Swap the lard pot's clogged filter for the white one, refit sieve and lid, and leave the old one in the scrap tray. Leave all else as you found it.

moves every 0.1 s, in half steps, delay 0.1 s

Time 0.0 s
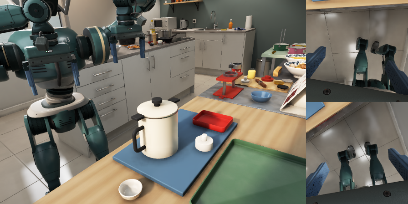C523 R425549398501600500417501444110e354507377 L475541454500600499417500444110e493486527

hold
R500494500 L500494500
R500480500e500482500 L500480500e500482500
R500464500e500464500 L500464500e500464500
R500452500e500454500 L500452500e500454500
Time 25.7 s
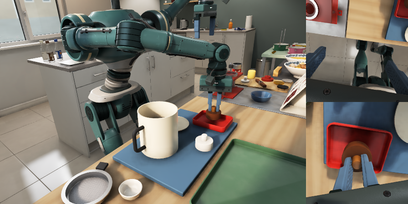C523 R555591428500600501404499529017e484517410 L558527491501600499430500429110e560472567

R500524500498500499500
R500512500
hold
hold
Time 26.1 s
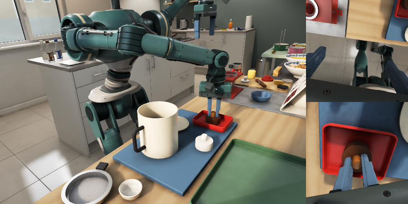C523 R555594428500600500404500529017e484519411 L558527491501600499430500429110e560472567

R500500500500500500514
hold
R500498500
R500496500
R500482500e502484501
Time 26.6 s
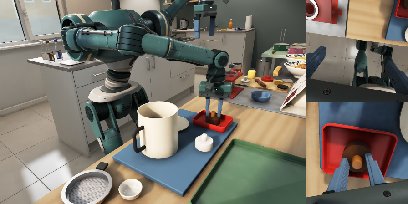C523 R555594428500600500404500528031e484519411 L558527491501600499430500429110e560472567

R499468497500498500507
R494450487500494500500
R488444471500490500500
R474460441500486500500
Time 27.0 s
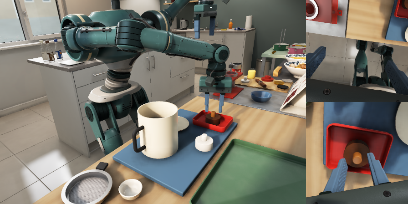C523 R554586426500600500403500526038e482513408 L558527491501600499430500429110e560472567

R461486413502484501500
R456500398502482501500
R456502398500482500500
R458500402500484500500
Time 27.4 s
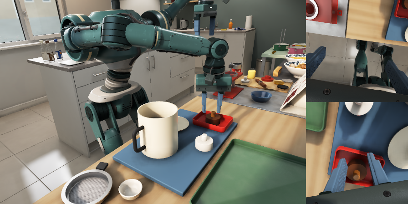C523 R546582408500600500401500513038e471512398 L558527491501600499430500429110e560472567

R460500410500484500500
R469502433500488500500
R480502457499492502500
R491500480
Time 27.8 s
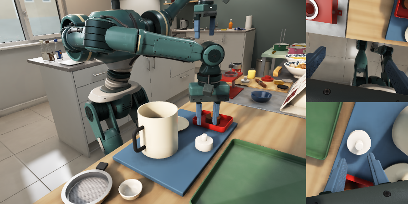C523 R538583391501600500400501503038e464513393 L557527491501600499430500429110e560472567

hold
hold
hold
R502514501500500500496
R501528503
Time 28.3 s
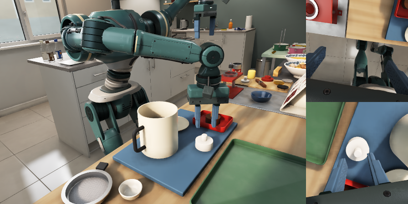C523 R538583389500600500400500502038e464514393 L558527491501600499430500429110e560472567

R498544503
R498550503
R499544502
R499530502500500500475e506512502
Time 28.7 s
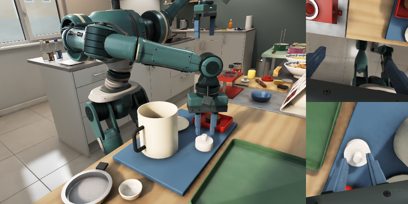C523 R537592390500600500400500502034e465519393 L558527491501600499430500429110e560472567

R500516500e502504501
R500506500e500500500
Re498500499
hold
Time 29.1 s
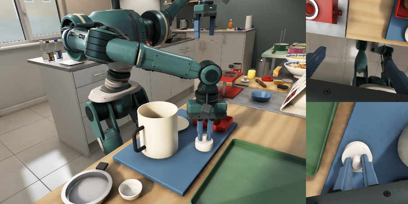C523 R537595390500600500400500502017e465519394 L558527491501600499430500429110e560472567

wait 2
R500490500
R500472500
R503442499
R500418500
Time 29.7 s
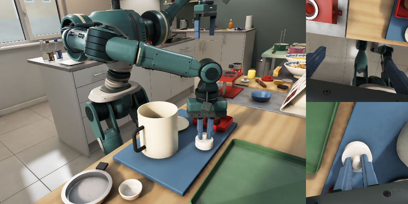C523 R537591390500600500400500502017e465516393 L558527491501600499430500429110e560472567

R498402499
R491400499
R476404501500502500500e469446492
R458410502500506500500e455444488
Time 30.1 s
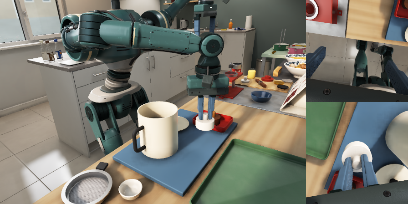C523 R536571390500600500400500502017e460505392 L558527491501600499430500429110e560472567

R436426504502514501500
R419442505502520501500
R407458507500522500500
R403472507500522500500
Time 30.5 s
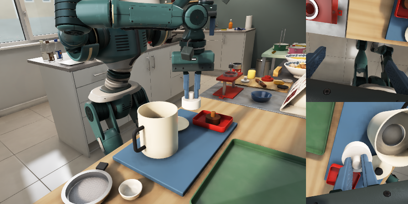C523 R521556391500600500401500513017e444497387 L558527491501600499430500429110e560472567

R406484506502522501500
R416494505502520501500
R443510504
R475522503
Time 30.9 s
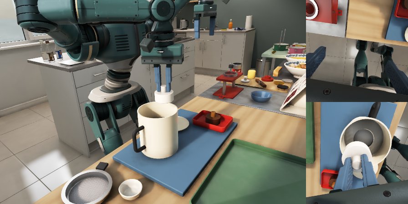C523 R503553392501600500404501528017e427496385 L557527491501600499430500429110e560472567

R494518501
hold
hold
hold
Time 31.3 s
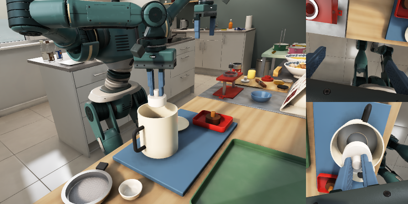C523 R501555392500600500404500528017e426497385 L558527491501600499430500429110e560472567

R500514500
R500530500e503504499
R500550500
R502560501
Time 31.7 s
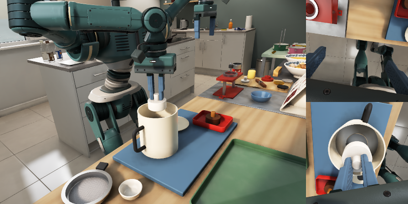C523 R501561392500600500404500528017e427499384 L558527491501600499430500429110e560472567

R499562502
R499556502
R499542502
R500532500
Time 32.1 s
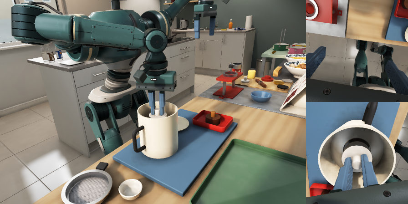C523 R501573393500600500404500528017e428504383 L558527491501600499430500429110e560472567

R500524500
R500520500
hold
hold
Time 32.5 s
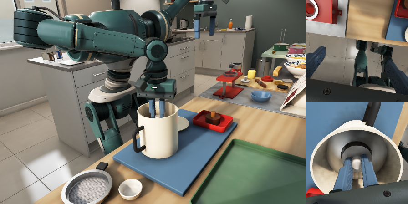C523 R501578393500600500404500528017e428506383 L558527491501600499430500429110e560472567

R500500500
hold
R500500500500500500514
hold
R500498500
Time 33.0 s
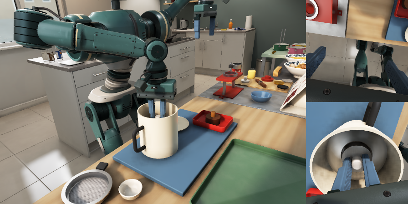C523 R501578392500600500404500528030e428506383 L558527491501600499430500429110e560472567

hold
R500496500
R500484500
R501470498
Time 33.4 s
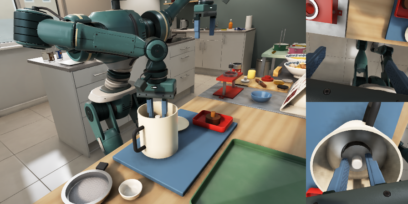C523 R501576392500600500404500528031e428505383 L558527491501600499430500429110e560472567

R500454500e497476505
R497442498500502500517
R480442490
R460454477
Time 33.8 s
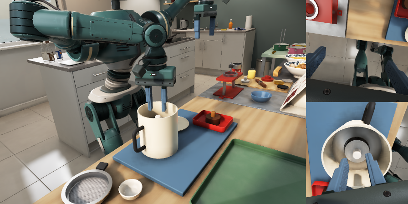C523 R499565392501600500404501529041e425501384 L558527491501600499430500429110e560472567

R436480463
R416502453
R408512451
R408514451e412522515
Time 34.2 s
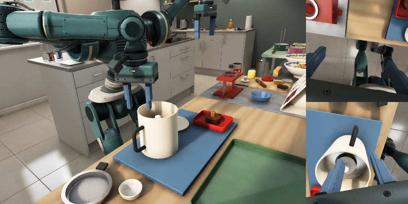C523 R483563382501600500404501529048e408504385 L558527491501600499430500429110e560472567

R410520452e419524519
R413530454e424528522
R422550459
R437568465
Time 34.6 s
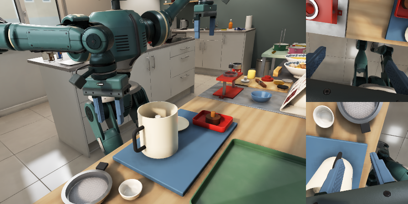C523 R464570373501600500404501529048e391510389 L557527491501600499430500429110e560472567

R459582476
R477586488
R491568496
R496542500
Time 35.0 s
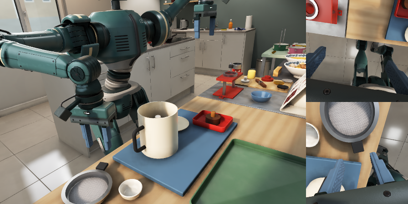C523 R458587369500600500404500529048e388515390 L558527491501600499430500429110e560472567

R500518500
hold
hold
R500500500
R500502500500498500496
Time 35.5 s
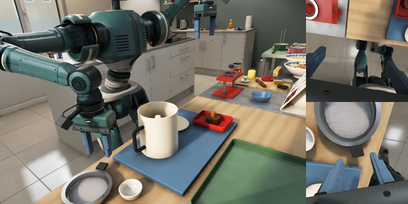C523 R458589369500600500404500529048e388516390 L558527491501600499430500429110e560472567

R500514500
R501532503
R501550503
R501560503
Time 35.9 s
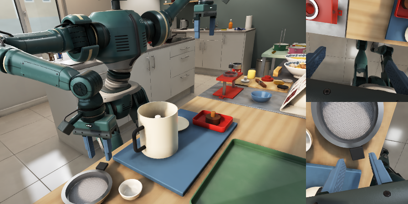C523 R458596369500600500404500528044e390517389 L558527491501600499430500429110e560472567

R500550500
R500534500500502500474e513500494
R500518500
R500508500500500500500
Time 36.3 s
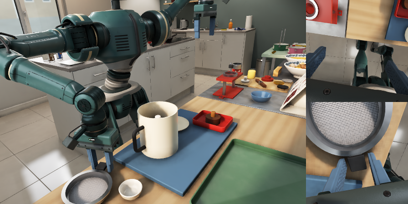C523 R458604369500600500404500529031e393517388 L558527491501600499430500429110e560472567

hold
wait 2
R500498500
R500484500
R500466500
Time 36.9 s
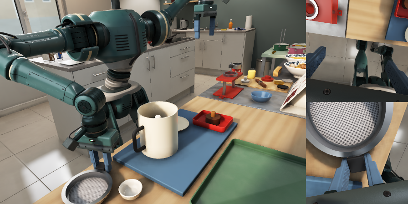C523 R458604369500600500404500528027e392517388 L558527491501600499430500429110e560472567

R500444500500502500500
R503426499500506500500
R504408500500510500500
R508396505499516502500
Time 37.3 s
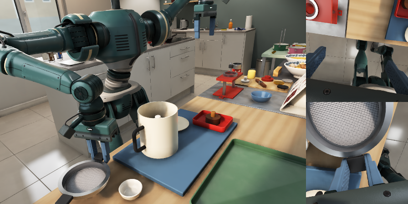C523 R458591369500600500405500531027e388515390 L558527491501600499430500429110e560472567

R525396516499520502500
R547406527500520500500e531466489
R567428540500520500500e552460481
R582448550499520502500e569460478
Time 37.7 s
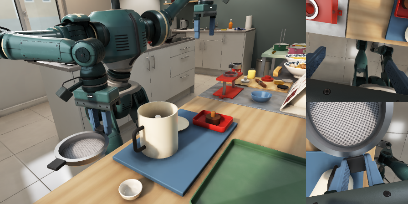C523 R466569374501600500410501545027e394509388 L557527491501600499430500429110e560472567

R589466557500518500500e582462479
R593474559500516500500e589464483
R593480559500516500500e593466488
R594482560500518500500e599468494
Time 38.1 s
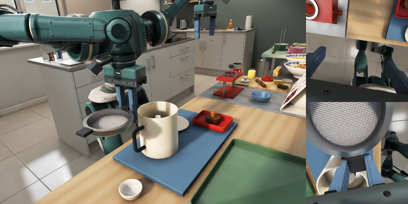C523 R485562386500600500417500556027e413501384 L558527491501600499430500429110e560472567

R594482560498518499500e599472502
R593482559498516499500e599474509
R592484557501516498500e597478515
R584490551501516498500
